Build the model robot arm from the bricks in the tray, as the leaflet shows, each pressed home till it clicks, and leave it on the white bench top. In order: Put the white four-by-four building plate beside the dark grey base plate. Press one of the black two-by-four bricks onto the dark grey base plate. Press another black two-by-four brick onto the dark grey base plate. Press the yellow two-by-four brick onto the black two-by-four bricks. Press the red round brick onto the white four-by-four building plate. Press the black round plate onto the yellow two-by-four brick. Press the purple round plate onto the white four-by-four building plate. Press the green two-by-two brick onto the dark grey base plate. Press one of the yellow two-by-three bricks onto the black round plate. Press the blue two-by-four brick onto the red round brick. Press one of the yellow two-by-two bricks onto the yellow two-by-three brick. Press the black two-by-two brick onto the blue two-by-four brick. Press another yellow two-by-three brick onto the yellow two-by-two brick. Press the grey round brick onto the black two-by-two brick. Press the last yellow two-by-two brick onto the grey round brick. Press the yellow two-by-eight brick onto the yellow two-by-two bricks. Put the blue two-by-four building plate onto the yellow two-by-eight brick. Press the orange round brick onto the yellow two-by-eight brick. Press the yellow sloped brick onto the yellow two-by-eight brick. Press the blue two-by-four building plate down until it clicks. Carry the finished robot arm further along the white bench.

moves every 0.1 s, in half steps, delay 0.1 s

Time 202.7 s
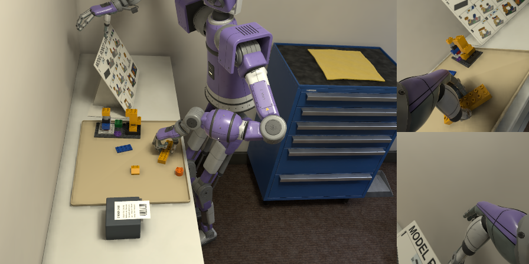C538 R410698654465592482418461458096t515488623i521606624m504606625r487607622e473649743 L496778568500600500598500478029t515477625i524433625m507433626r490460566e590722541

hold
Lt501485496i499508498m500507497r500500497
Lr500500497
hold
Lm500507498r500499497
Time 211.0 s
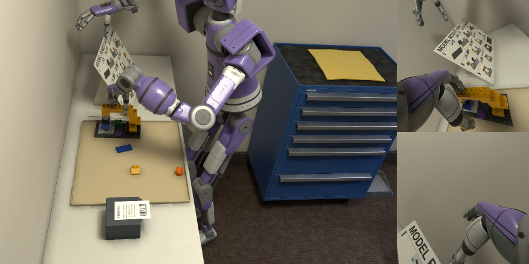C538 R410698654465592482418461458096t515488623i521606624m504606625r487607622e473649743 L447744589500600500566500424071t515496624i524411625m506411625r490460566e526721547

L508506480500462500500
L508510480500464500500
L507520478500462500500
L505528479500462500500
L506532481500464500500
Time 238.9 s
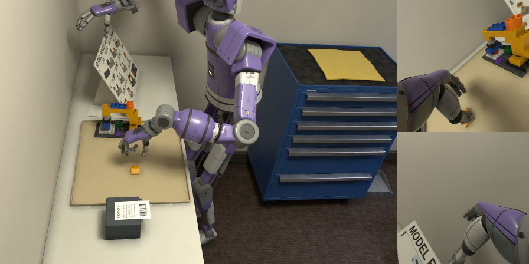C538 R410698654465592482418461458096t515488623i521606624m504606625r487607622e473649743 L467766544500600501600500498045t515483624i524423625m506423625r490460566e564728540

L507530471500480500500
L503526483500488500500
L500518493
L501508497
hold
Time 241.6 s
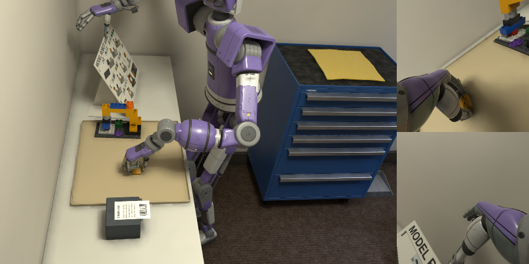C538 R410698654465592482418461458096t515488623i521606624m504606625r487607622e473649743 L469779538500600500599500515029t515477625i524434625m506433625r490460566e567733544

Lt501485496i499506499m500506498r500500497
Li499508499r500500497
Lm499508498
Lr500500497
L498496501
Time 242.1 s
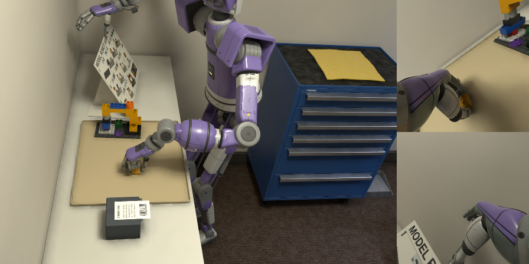C538 R410698654465592482418461458096t515488623i521606624m504606625r487607622e473649743 L469779538500600500599500515027t515474624i523433626m506433625r490460561e567733544

L497482507500504500500r500499497
L493468514500510500500
L485464527500522500500
L475466539500532500500r500499498
L472466544500536500500
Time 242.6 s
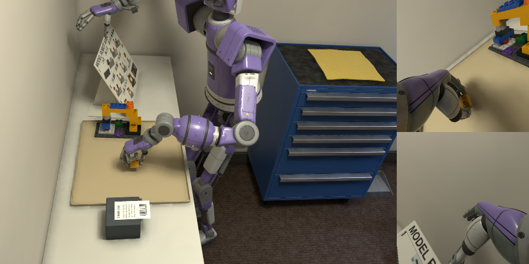C538 R410698654465592482418461458096t515488623i521606624m504606625r487607622e473649743 L466773543500600499600500503027t515475624i523433626m506433625r490459558e565731543

L473470545503536501500
L473470545502536499500
L472470544500536500500
L473468545500536500500
L473468545500534500500
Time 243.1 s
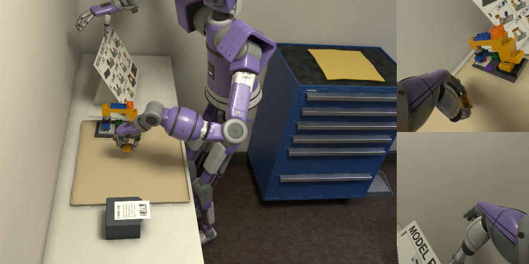C538 R410698654465592482418461458096t515488623i521606624m504606625r487607622e473649743 L458764555500600499595500468027t515475624i523433626m506433625r490458556e554729541

L473468545503536501500
L473470545502536499500
L473470542500534500500
L472470544500536500500
L473470545500536500500
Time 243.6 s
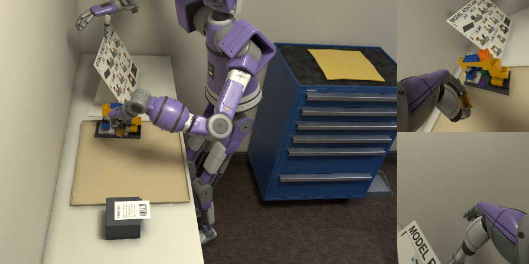C538 R410698654465592482418461458096t515488623i521606624m504606625r487607622e473649743 L451755567500600500579500438027t515475624i523433626m506433625r490458556e540726543

L473470545500536500500
L473468545500534500500
L474470544500534500500
L474470544500536500500
L473470545500536500500
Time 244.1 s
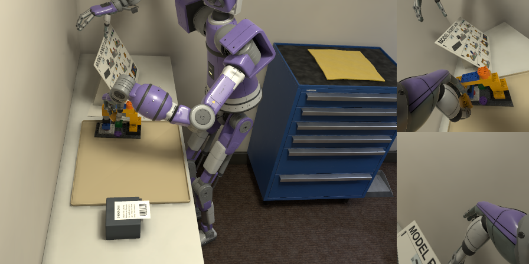C538 R410698654465592482418461458096t515488623i521606624m504606625r487607622e473649743 L443747580500600500553500415027t515475624i523433626m506433625r490458556e524721547

L472474544500534500500
L472482544500534500500
L473488545500536500500
L474494544500536500500
L479504533500526500500
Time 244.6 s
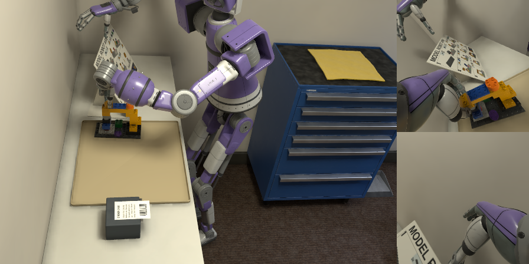C538 R410698654465592482418461458096t515488623i521606624m504606625r487607622e473649743 L435742592500600500521500402027t515475624i523433626m506433625r490458556e508713557

L485510525500518500500
L492514513500510500500
L496514505501506502500
L498510501
Lt500487497r500499500
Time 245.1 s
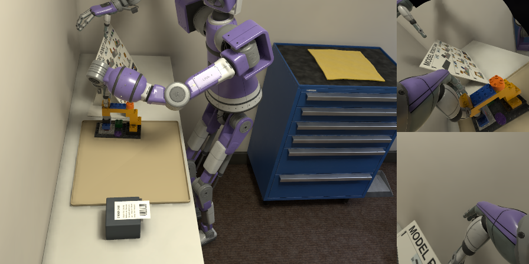C538 R410698654465592482418461458096t515488623i521606624m504606625r487607622e473649743 L432745597500600500508500400027t515475624i523433626m506433625r490458556e501710564

L500502500
hold
L500500500
hold
L500500500
L501506502
L502512503500498500500
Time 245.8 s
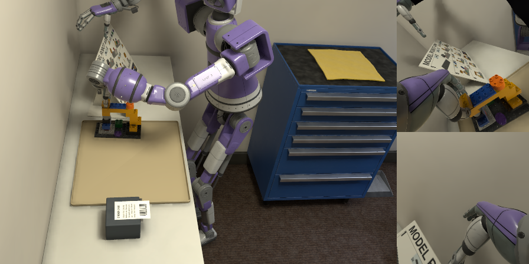C538 R410698654465592482418461458096t515488623i521606624m504606625r487607622e473649743 L432745597500600500508500400027t515475624i523433626m506433625r490457556e501710564

hold
L500504500
hold
hold
hold
L502502499499502498500t502478494i499511496m500511496
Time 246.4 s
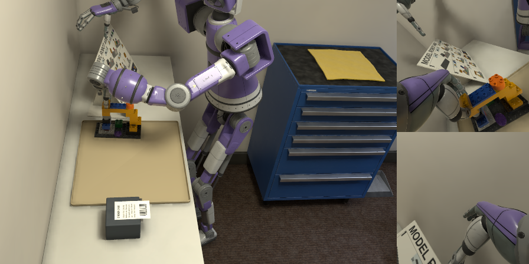C538 R410698654465592482418461458096t515488623i521606624m504606625r487607622e473649743 L432746597500600500509501400027t515475624i523433626m506433625r490457556e502711564

L502504499t503467488i498517494m500516493
L502510499500502500500t504467488
L500518500t504466487i498517494m499516493
L500522500
L502528499
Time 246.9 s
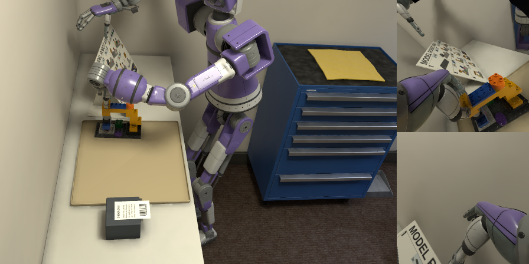C538 R411698654465592482418461458096t515488623i521606624m504606625r487607622e473649743 L432747597499600501508501400025t515475624i523434625m507434624r490457556e502711564

hold
L500528500
L499528498498500494500
L499528498499500491500
L501528497499500496500
L502526499499500503500
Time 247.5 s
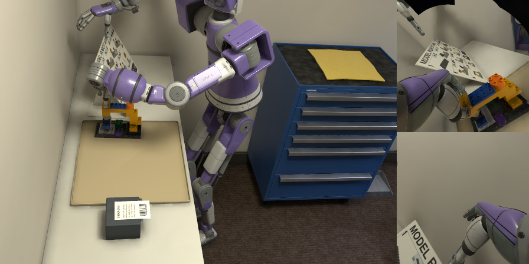C538 R411698654465592482418461458096t515488623i521606624m504606625r487607622e473649743 L432747597502600500507500400025t515475624i523435624m506435624r490457556e501710565

L502516499
L501508497
L501506497
hold
hold
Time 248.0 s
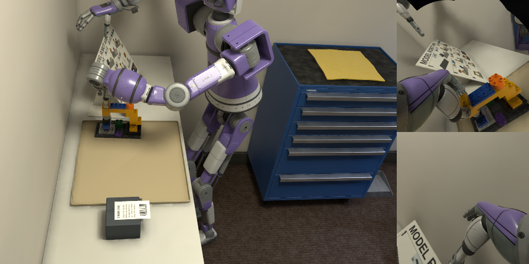C538 R410698654465592482418461458096t515488623i521606624m504606625r487607622e473649743 L432747597500600500507500400025t515475624i523435624m506435624r490457556e501711564

hold
L500502500t504468489i499515496m499514495
L500494500t503472491i499512497m500512496
L500492500t502476493i499511497m500510497
L500494500t502479494i499510497
Lt502481495m499510496
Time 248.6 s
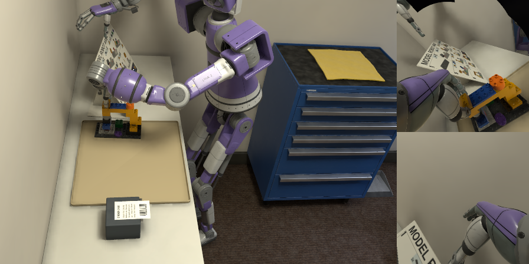C538 R410698654465592482418461458096t515488623i521606624m504606625r487607622e473649743 L433746597500600500507500400026t515475624i523434625m507433625r490457556e501711564

Lt502482496i499509498m499509497
Lt502483496i499508498
Lm500508497
Lt502483496
L500500500t501484496m500507497
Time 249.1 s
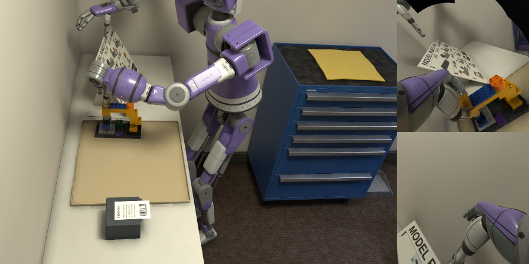C538 R410698654465592482418461458096t515488623i521606624m504606625r487607622e473649743 L433745597500600500507500400026t515475624i524434625m506434625r490457556e501710564

L500502500i499507498
L500506500
L501510502500498500500
L504508502
L506504501
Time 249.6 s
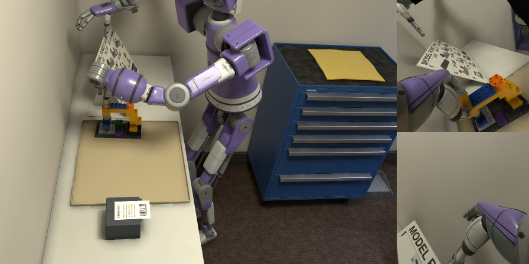C538 R410698654465592482418461458096t515488623i521606624m504606625r487607622e473649743 L433746597500600500508500400027t515475624i524434625m507434625r490457556e502711564

L501502502
L498502504
L494502502
L494502499
L497502495
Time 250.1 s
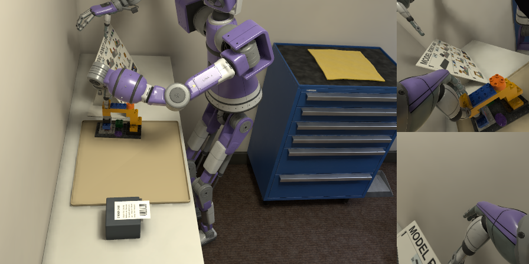C538 R410698654465592482418461458096t515488623i521606624m504606625r487607622e473649743 L432747598500600500508500400027t515475624i524434625m507434625r490457556e502711564

L500500493t502485496
L504500495
L506502498
L504502502
L499500503
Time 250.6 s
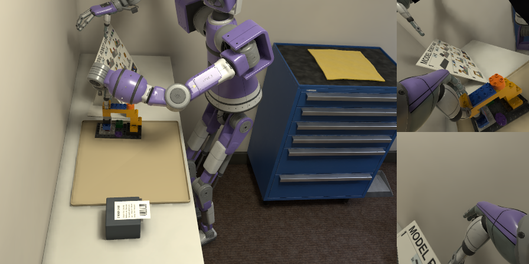C538 R410698654465592482418461458096t515488623i521606624m504606625r487607622e473649743 L433747597500600500508500400027t515475624i524434625m507434625r490457556e502711564

L498502504
hold
hold
hold
L500510500t502476493i499512497m499511496
L500518500t504466487i498517494m499516493
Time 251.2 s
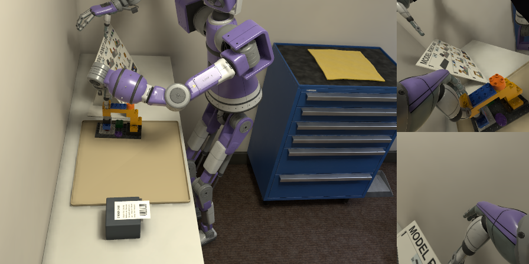C538 R410698654465592482418461458096t515488623i521606624m504606625r487607622e473649743 L433747597500600500508500400027t515476624i524434625m507434625r490457556e502711564

L500522500t504465487m499516493
L500524500i497517494
L500524500
Lt503464486i498516495m499515495
L499524498500500493500
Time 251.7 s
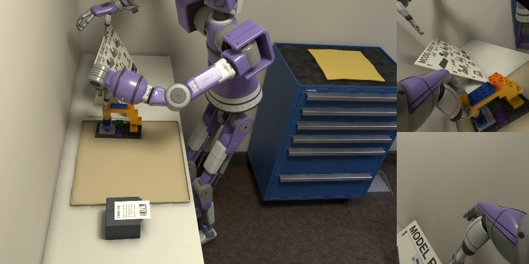C538 R411698654465592482418461458096t515488623i521606624m504606625r487607622e473649743 L433748597499600500508500400025t515475624i523435625m507435624r490457556e502712565

L499524498500500490500
L500524500499500498500
L502522499499500506500
L502512499
L500502500
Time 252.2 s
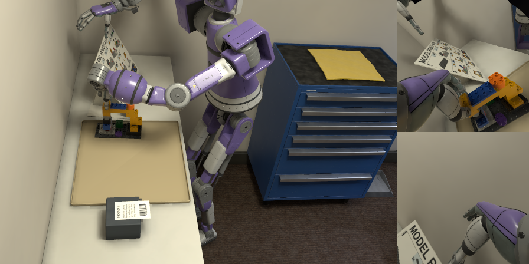C538 R411698654465592482418461458096t515488623i521606624m504606625r487607622e473649743 L433748597500600500508500400025t515475624i524435625m507434624r490457556e502712565

L500500500
hold
hold
hold
L500508500
L500514500
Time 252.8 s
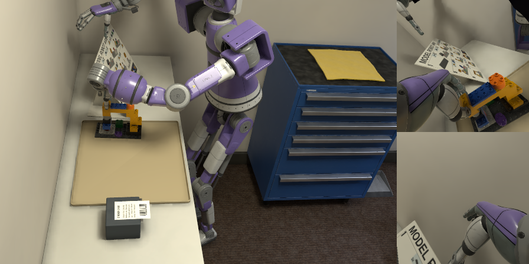C538 R410698654465592482418461458096t515488623i521606624m504606625r487607622e473649743 L433748597500600500508500400025t515475624i524434625m507434625r490457556e502712564

L500520500
L500526500
L500528500
L500530500498500497500
L500530500496500491500
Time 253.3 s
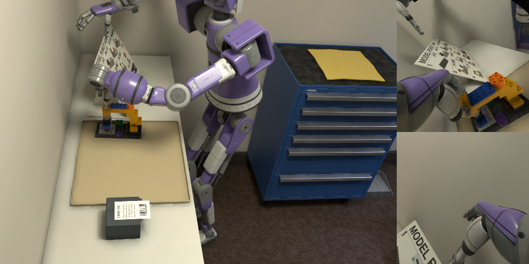C538 R411698654465592482418461458096t515488623i521606624m504606625r487607622e473649743 L433748597499600501508501400025t515475624i524435625m507434624r490457556e502712565

L499528498495500486500
L499528498499500496500
L502526499503500508500
L503514498
L502504499e507502488
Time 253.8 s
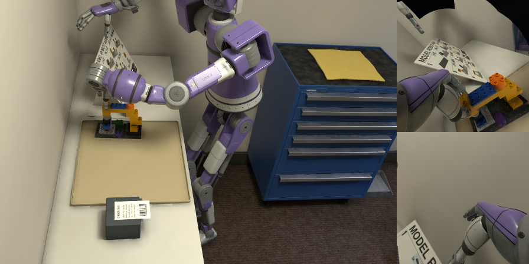C538 R411698654465592482418461458096t515488623i521606624m504606625r487607622e473649743 L432748598501600500508500400025t515475624i524435625m507435624r490457556e501711565

L500502500
L500502500500500500500
hold
hold
L500504500t503473491i498513496m499512495
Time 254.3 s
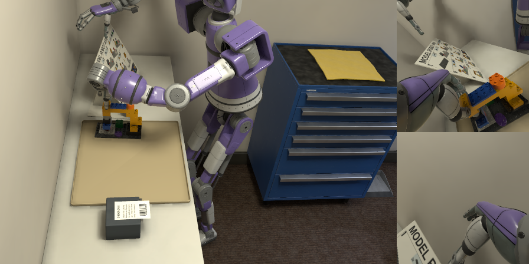C538 R411697654465592482418461458096t515488623i521606624m504606625r487607622e473649743 L433748597500600500508500400025t515475624i524435625m507434625r490457556e502711564

Lt501490498i499504499m500504499
Lt500501500i500499500m500499500
Lt500501500i500499500m500499500
Lt500501500i500498500m500498500
Lt500502500i500498500m500498500
Lt500505500i500494500m500494500r500501501
L500500500i500494500r500501505
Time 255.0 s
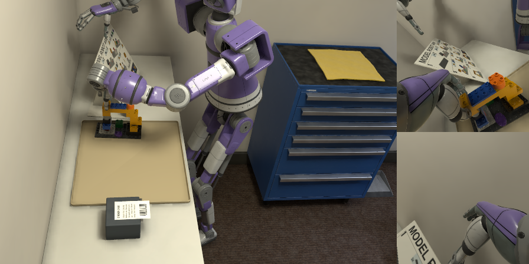C538 R410698654465592482418461458096t515488623i521606624m504606625r487607622e473649743 L433748597500600500508500400031t515478624i524432625m507431625r490457556e502711564

Lt500502500i500496500r500501505
Lm499499500r500501505
Lt500499500r500501505
L500500500r500501504
L500498500r500501503
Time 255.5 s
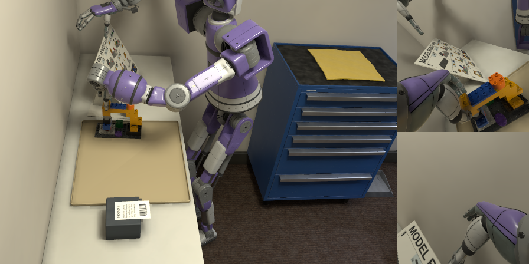C538 R410698654465592482418461458096t515488623i521606624m504606625r487607622e473649743 L433748597500600500508500400040t515481624i524426625m506426625r490459563e502711564

L500494500
L502490499
L507482500r500500501
L517476500
L536482500500502500500
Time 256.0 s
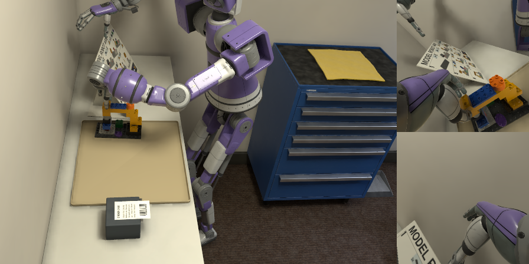C538 R410698654465592482418461458096t515488623i521606624m504606625r487607622e473649743 L433745597500600500508500400039t515481624i524426625m506426625r490460566e502711563

L552492501
L546498500
L530500499
L513500501
L504500502500502500500
